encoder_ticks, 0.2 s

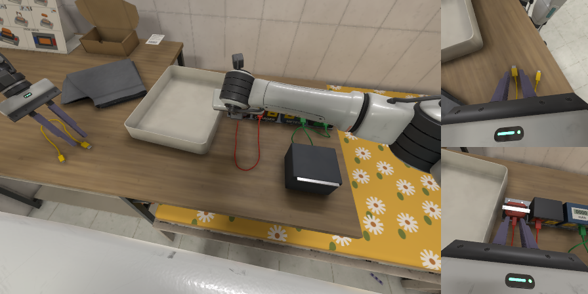R joints 78 5 -93 80 -138 76 82, 603 39 53, 61 1 -79, 2 -100 1, 28. L joints 62 65 -63 46 -75 102 -127, 413 518 32, -15 -49 -86, -96 29 1, 28. Torso joints 333. Base. Head 11 54. Camera 141 14 492, 57 11 -81, 19 -98 0
2939,2101,986,2955,473,2915,2977,28,2748,2789,1336,2568,1192,3211,600,28,333,0,0,2048,2172,2668

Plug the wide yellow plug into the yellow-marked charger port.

2939,2101,986,2955,473,2915,2977,28,2727,2793,1337,2588,1203,3191,607,28,333,0,0,2048,2171,2668
